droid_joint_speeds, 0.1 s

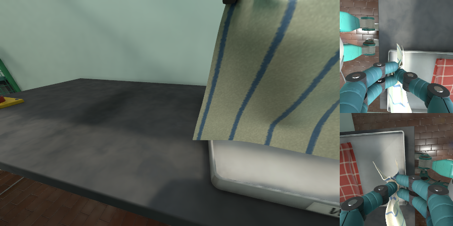R joints 108 85 -51 139 -62 98 85, 316 -206 212, 0 0 -100, -100 1 0, 0, tips 0 -7 143, 12 7 145, -12 8 145. L joints 123 41 -62 121 -69 97 110, 313 -4 209, -1 0 -100, 100 0 -1, 0, tips 0 5 143, 12 -6 145, -12 -5 145. Torso joints 407. Base. Head 14 29. Camera 187 22 162, 85 22 -48, 24 -97 0

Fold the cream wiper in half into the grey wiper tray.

[-0.26, 0.76, 0.19, 0.21, 0.17, -0.14, -0.55, 1.00, 0.000, 0.000, 0.000, 0.000, 0.000, 0.000, 0.000, 0.000, 0.000, 0.18, -0.46, -0.08, -0.22, -0.03, -0.08, 0.25, 1.00, 0.000, 0.000, 0.000, 0.000, 0.000, 0.000, 0.000, 0.000, 0.000, 0.000, 0.000, 0.000, 0.00, 0.00, 0.00]
